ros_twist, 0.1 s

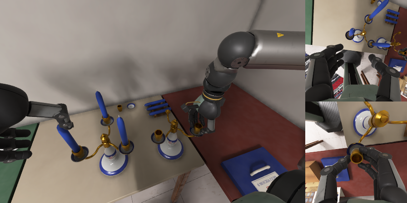R 374 -312 209, 0 1 -100, 100 -5 -1, 27, tips 0 -21 145, 23 16 146, 0 24 148, -23 10 144. L 351 120 402, 32 -13 -94, 9 -98 17, 64, tips 0 42 145, 23 -40 147, 0 -40 147, -23 -40 147. Base. Camera 132 -29 621, 71 -25 -66, -34 -94 0

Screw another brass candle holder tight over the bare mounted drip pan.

right_twist: {linear: {x: 0.000, y: 0.000, z: 0.000}, angular: {x: -0.02, y: 0.05, z: 0.30}}
right_gripper: {position: 0.031}
right_thumb: {thumb_x: 0.000, thumb_y: -0.023, thumb_z: 0.010}
right_index: {index_x: 0.000, index_y: 0.030, index_z: 0.000}
right_middle: {middle_x: 0.000, middle_y: 0.022, middle_z: 0.000}
right_ring: {ring_x: 0.000, ring_y: 0.026, ring_z: 0.000}
left_twist: {linear: {x: 0.000, y: 0.000, z: 0.000}, angular: {x: 0.00, y: 0.00, z: 0.00}}
left_gripper: {position: 0.064}
left_thumb: {thumb_x: 0.000, thumb_y: 0.000, thumb_z: 0.000}
left_index: {index_x: 0.000, index_y: 0.000, index_z: 0.000}
left_middle: {middle_x: 0.000, middle_y: 0.000, middle_z: 0.000}
left_ring: {ring_x: 0.000, ring_y: 0.000, ring_z: 0.000}
cmd_vel: {linear: {x: 0.000, y: 0.000}, angular: {z: 0.00}}
